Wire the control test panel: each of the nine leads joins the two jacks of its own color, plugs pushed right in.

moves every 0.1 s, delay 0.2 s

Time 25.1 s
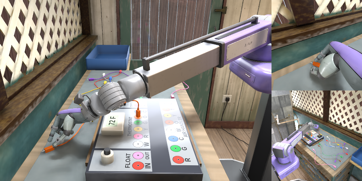C523 R434602386452573452429500571003t515532622i516563622m506536587r491531579l482532571e500563407

R499503503500502501500
R496506505500503501500
R495508506500504500500
R495510507500504500500
R496510506500503500500
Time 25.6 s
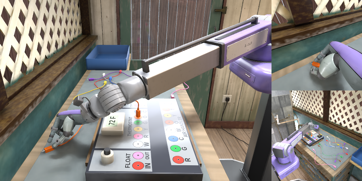C523 R433604387450573453431500572003t515532622i516563622m506536587r491531579l482532571e500565407

R498509504
R500507502500501500500t500503500i500498500
R501504501t500507500i500499500
R501502500
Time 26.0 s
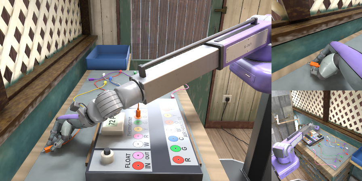C523 R431608389449573455434500575003t515532622i516563622m506536587r491531579l482532571e498569406

Rt500506499i500501500
Rt499507499
hold
Rt499503499i500498500
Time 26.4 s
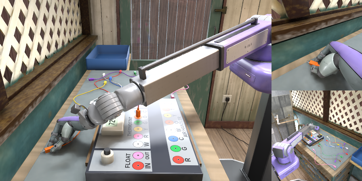C523 R431610389448573455434500575000t516536623i516563622m506536587r491531579l482532571e498570406

Rt500507497i501493499m500500498r500499498l501500499
Rt500511495i502488498m500498496r501499496l502499496
Rt500514494i502488497m500498496
Ri502489497m500498496r500499496l502499496
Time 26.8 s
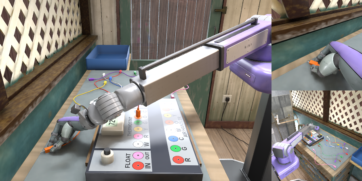C523 R431610389449573455434500575000t516537623i516562622m506536587r491531578l482532571e498570406

Rt500514495m500498496r500499496l502499496
Rm500498496r500499496l501499496
Rm500499496r500499496l501499496
R500497502501499499500m500499496r500499496l501500497
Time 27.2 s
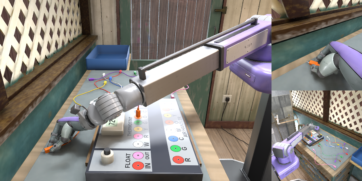C523 R431610389449573455434500576000t517537622i517561622m506534582r492530574l483531565e498570406

R500494502502498498500m500499496r500499496l501500497
R502489502503497496500t500512496i501490498m500499496r500499496
R507485502505496495500t500508497i500493498m501499496r500499496
R514481504507495493500t500506498i500494499m500500497r500500497l500501500
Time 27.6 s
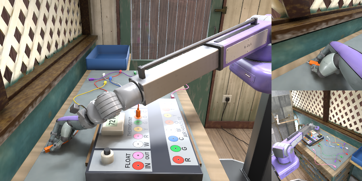C523 R431609389451575456433500574000t516538622i517561622m506532577r492529570l484530560e497567407

R522478506508494492500r500501498l500501501
R529477508509493491500m500501500l500501502
R534479509510493491500m500501501r499501500l500501503
R537480509510493491500t501508497i501493498r499501499
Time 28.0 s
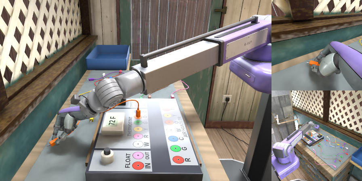C523 R437603391461583460428500570000t515538622i516562622m507532574r492528568l484530559e499559408

R536481509511493491500t501509497i501491498r500500498l500500501
R535483508512492491500t501510496i502490497m500500498r500500496l501500499
R532484507512492491500t501512496i502489497m500499496l501500498
R531485507512492491500t501513495i502488497r500500496l501500498
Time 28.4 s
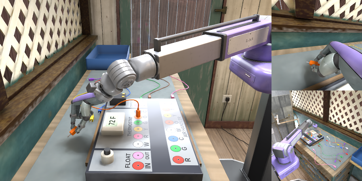C523 R452595395476592470421500562000t515538622i516562622m507533575r492530569l483531561e509548410

R531486508513492491500i502487497m500500497r500500496
R532487507513491492500l500500499
R532489507514491492500
R532491507514492493500
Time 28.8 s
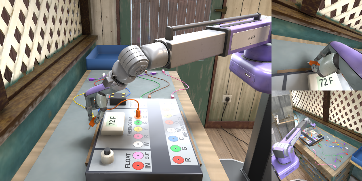C523 R466589398491599486414500552000t515539622i516562622m507532571r492529565l483531558e517539410

R531493507514492493500
R532496507514492493500
R531498507514492494500
R532499506514492495500t503514495i501489497m500500499
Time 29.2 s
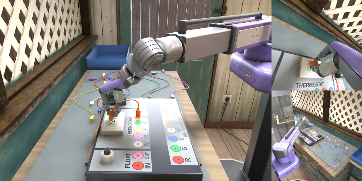C523 R480585402502600506408499540000t514538622i517560622m507533571r492529564l483531557e526535407

R532499507515492495500
R533500507515492495500t503510496i500492498
R532500507515493495500t503511496i501491498
R532500507515493496500t503510496i501493498
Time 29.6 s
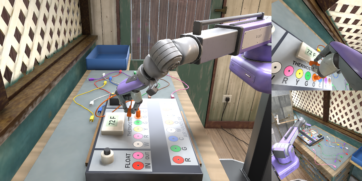C523 R494585405507596528404499529000t515538622i516560622m507533570r492529564l483531557e536536404

R532501507515492497500t502512496i501491498
R533502507515492497500t502511496i501493498
R533503507515492497500t501508497i500496499m500500502r499500500l501500502
R531504507514492498500i501495499m500500504r499500501l501500503
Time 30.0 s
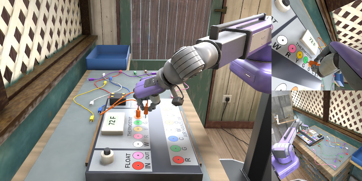C523 R507585409508587549401499517000t516537622i516560622m507533570r492529564l483531557e549539402

R529506506513493499500i501493499r500500502l501500504
R525508506512494499500t501506498m500500504r500500502l501500504
R519509505509496499500
R513510504506498499500
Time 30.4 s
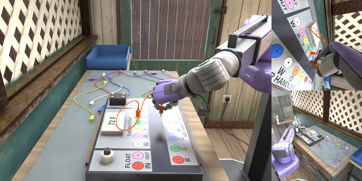C523 R522587413502573568400499504000t516538622i516562622m507533574r492529566l483531559e565547400

R507509502503499499500
R503506501
R501504501
R500501501500500500500
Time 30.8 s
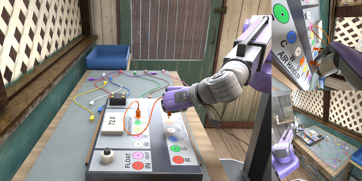C523 R527591414500567574400500501000t516538622i516561622m507533575r492529568l483530560e569552400

hold
R500499501
hold
hold
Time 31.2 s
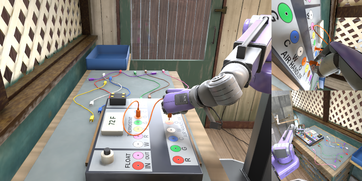C523 R527592414500567574400500500000t516538622i516561622m507533575r492529568l483530560e569552400

hold
hold
R500500501
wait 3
R500501500
R500503500500500499500
R500504500
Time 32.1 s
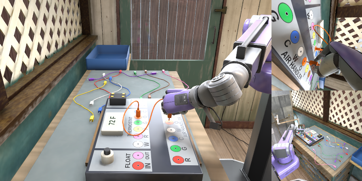C523 R527592414500567574400500501000t516538622i516561622m507533575r492529568l483530560e569552400

R501503501498500499500
R501502502492500500500
R501500503485500500500
R500499504482500500500
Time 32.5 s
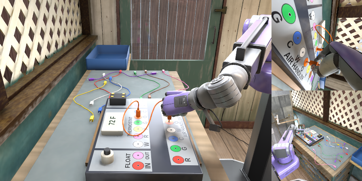C523 R527594413501568574400501500000t516538622i516561622m507533575r492529568l483530560e568553400

R500499504481500500500
R500499504481500500500
R501499504482500501500t501508497
R500499504481500501500t501507498i501494499
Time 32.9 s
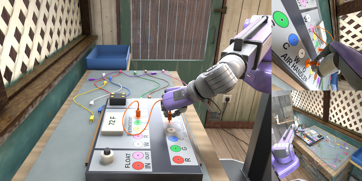C523 R527595414501583555400502500000t515538622i516561622m507533575r492529568l483530560e569548409

R500500504483499500500l501501502
R500500503489499500500t501507498
R501500502496500500500t501508497i501493498
Rt501510497i501492498m500500499r500500498l501500500
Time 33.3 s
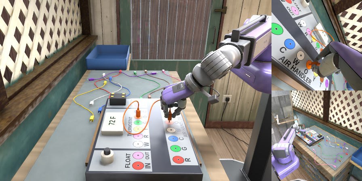C523 R527595414501595532400501499000t515537622i516561622m507533575r492529568l483531561e570544421

Rt502511496i502490498m500500497r500500497l501500499
Rt502515494i502485496
R501501500500500501500t505526487i505473490m500500499
R501502500500500503500t507538476i508460480r499500498
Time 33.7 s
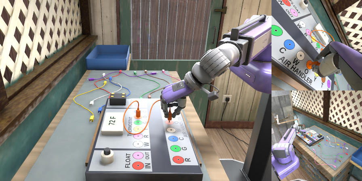C523 R527595414501596528400501499000t514538622i516562622m507533574r492529567l483531560e571543423

R501504500500500503500t508539474i509459478m500500499r499500497l500500499
R502507500500500502500m500500498
R502509501500500502500t509539475m500500497r500500497l501500498
R501509501t509539475r500500497l501500499
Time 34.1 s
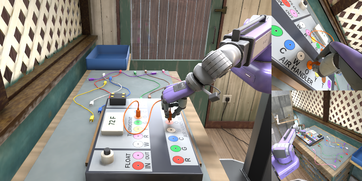C523 R527596414498596528400498499000t513539621i516560622m507533573r492529566l483531559e572544423

R501508501
R500509502
R500509503
R500509503
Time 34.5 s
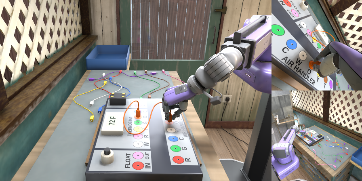C523 R527597414496596528400496499000t511540621i516561622m507533570r492529564l483531557e573546423

R500507502
hold
hold
R500503502t510533481i507465483l501500500
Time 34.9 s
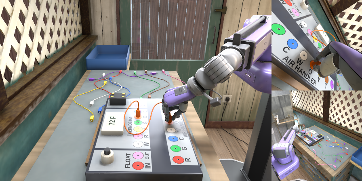C523 R527598414495596528400496499000t510540621i516560622m507533570r492529564l483531557e573547423

R500501503t509529485i506470487
R499499503t509525488i505473490
R499496503t508523489i504476491
Rt507522490i504478492
Rt506521492i503482494m500500499
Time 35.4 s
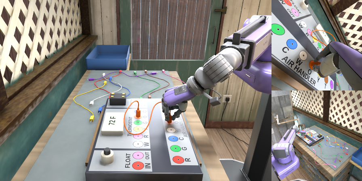C523 R527598414496596528400496499000t511539622i516559622m507533570r492529564l483531557e573547423

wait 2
R501499501t505518493i501484495m500500501r499500500l500500502
Rt504508496i500493498m500501507r499500506
Rt503495499i499502500m500502512l500500507
Rt503491500i498506501m499503513r500502511l500501509
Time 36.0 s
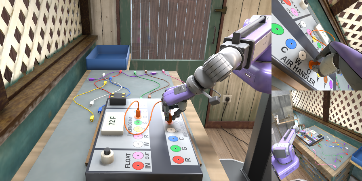C523 R527598414496596528400496499000t512538623i518560622m507533570r492529564l483531557e573546423

R500499501t503491500i498506501r500502510
Ri498505501m500502506r500503509
Rt501498500i500501500r500503507l500501506
R500498501
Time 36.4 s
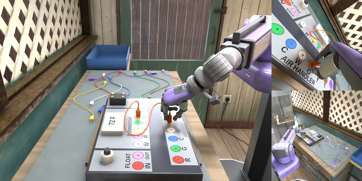C523 R527598414496596528400496499004t515531622i515565623m506535583r492530574l482531565e573546423

R500494501m500500501
R501488501r499500501
R501478501r500499498
R500470501r500499497
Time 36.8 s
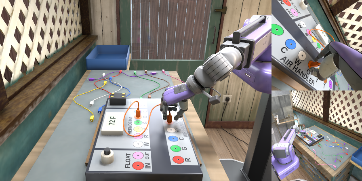C523 R527597414496596528400496499007t515529622i515566623m507536586r492533581l482532571e573546423

R500465500500500499500r500499497
R500464499
R501469496500500499500
R501475494500500499500
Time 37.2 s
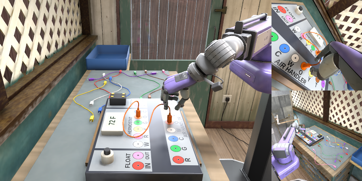C523 R527585414497596528400497499007t515529622i515566623m507536587r491532579l482532571e573536423

R501482493
R501488494500500501500
R501493496
R501497499500500502500
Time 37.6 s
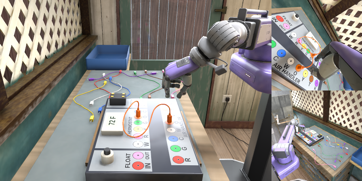C523 R527574411498596528400498499007t515529622i515566623m507536587r491532579l482532571e572527421

R500499500
hold
hold
R501499501
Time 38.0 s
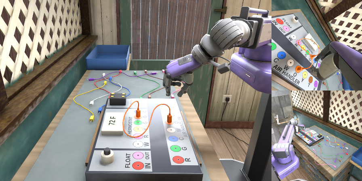C523 R527572410496596528400496499007t515529622i515566623m507536587r491532579l482532571e573526419

B496503500
B487511500
B477520500
B470528500
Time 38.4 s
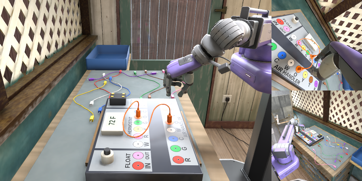C523 R528572409496596528400496499007t515529622i515566623m507536587r491532579l482532571e574526419

B465532500
B465531500
B470526500
B477520500
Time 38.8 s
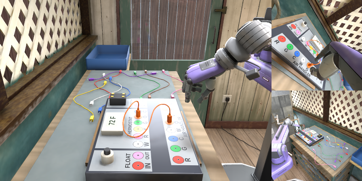C523 R545572395496596528400496499007t515529622i515566623m507536587r491532579l482532571e590526405

B488511500
hold
hold
hold
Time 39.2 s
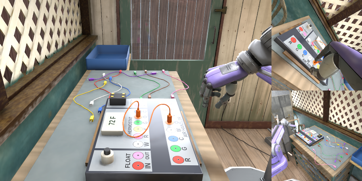C523 R552572390496596528400496499007t515529622i515566623m507536587r491532579l482532571e597526400

hold
hold
hold
hold
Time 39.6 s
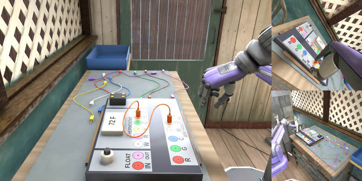C523 R551572390496596528400496499007t515529622i515566623m507536587r491532579l482532571e597526400

R498499504
R495499509500500499500
R489499517501500498500
R483500525
R477500533501501498500
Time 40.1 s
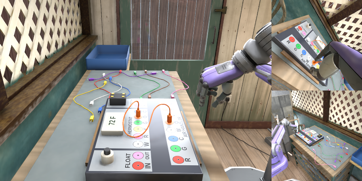C523 R549572393497596528400497499007t515529622i515566623m507536587r491532579l482532571e596526401

R473500540502501498500t500499500i500501500
R471501542502500499500
R471501543502500500500
R471502543503501500500
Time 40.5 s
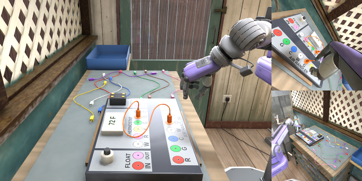C523 R537573409500595531400500500008t515528622i515566623m507536587r491532579l482532571e584526414

R471502543
R471502542502500501500
R471503543503500501500
R472504543503500501500
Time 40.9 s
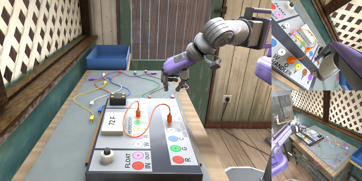C523 R526574425501594533400501501009t515528622i515567623m507536587r491532579l482532571e576527424

R472504543502500501500
R471505543502501501500
R471505543503501501500
R471506543503500500500
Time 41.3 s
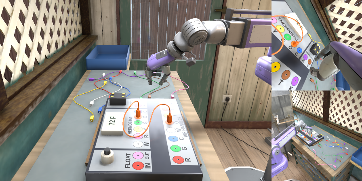C523 R513576444501593536400500501009t515528622i515567623m507536587r491532579l482532571e566528437

R471506543502500500500
R471506542502501501500
R471507543503501501500
R471508543
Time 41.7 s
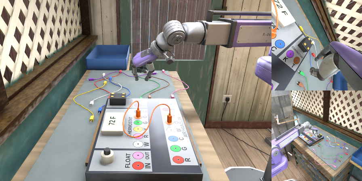C523 R501579462501592539400501502009t515528622i515567623m507536587r491532579l482532571e554531450

R471508542502500501500
R471508542503500501500
R471509542503500500500
R472510542502500500500
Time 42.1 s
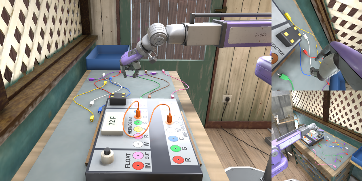C523 R487582480501591542400500502009t515528622i515567623m507536587r491532579l482532571e541534463

R472510542502501501500
R471510542502501501500
R472511542503500501500
R471512542503500501500
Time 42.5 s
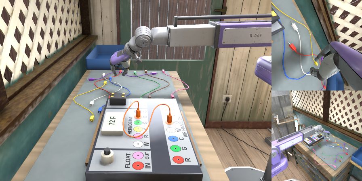C523 R473587500502589545400500503009t515528622i515567623m507536587r491532579l482532571e525540480

R472512541
R473513540502500500500
R476513536502500500500
R481513529502501501500
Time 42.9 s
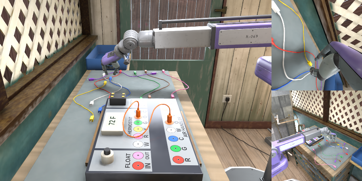C523 R462592516502588548400500503009t515528622i515567623m507536587r491532579l482532571e516544491

R486511521
R493508511501500500500
R497505505
hold
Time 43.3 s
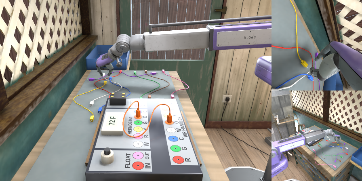C523 R454598528502587549400500504009t515528622i515567623m507536587r491532579l482532571e506550501

hold
R501499500
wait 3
R502498500
R502498499
hold
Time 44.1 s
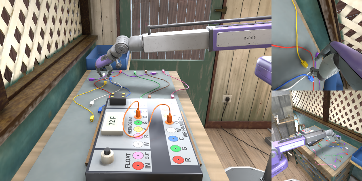C523 R453599528502587550400500504009t515528622i515567623m507536587r491532579l482532571e505551502

hold
hold
R501501500503500500500
R501503499506499500500
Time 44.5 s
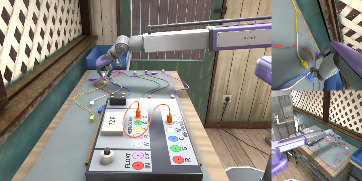C523 R454599528502587550400500504009t515528622i515567623m507536587r491532579l482532571e505551502

R501507499510499500500
R502510499514499500500
R502513498516500500500
R501513498517499500500
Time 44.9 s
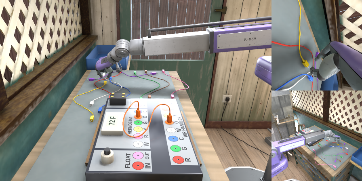C523 R454601528502581559400500503009t515528622i515567623m507536587r491532579l482532571e506554499

R501512498515499500500
R501511499512499500500t500503500i500502501
R501511499507500500500t500506500i500499500
R501509500503500500500i500498500
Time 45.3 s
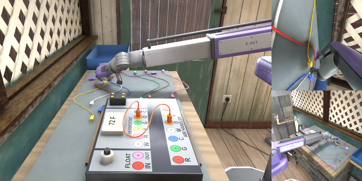C523 R454607528501565576400500502009t515528622i515567623m507536587r491532579l482532571e506565491

R501506500t500505500i500496500
R501503500t500505500i500497500
R501501501i500496500
Rt501505499i501495499
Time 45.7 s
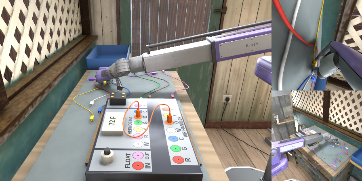C523 R454610528501561579400500502002t515534622i515565623m507536587r491532579l482532571e506571489

R501500501t501506499i501495499
Rt501504500i500499500
Rt502505498i500497500m500500499r500499498l501500499
Rt503509496i501492498m500499496r500499496l501500497
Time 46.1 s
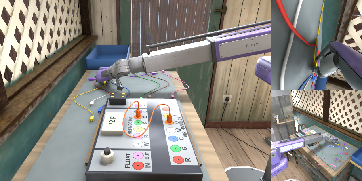C523 R454611528501561579400500502000t514536623i516561622m507536587r491532579l482532571e506571489

Rt503513494i502488497m500498496l502499496
Rt503510496i502491498m500498496r500499496l502499496
Rt502507498i500495499m500498496r500499496l502499496
Rt502506498i500496499m500498496r500499496l501499496
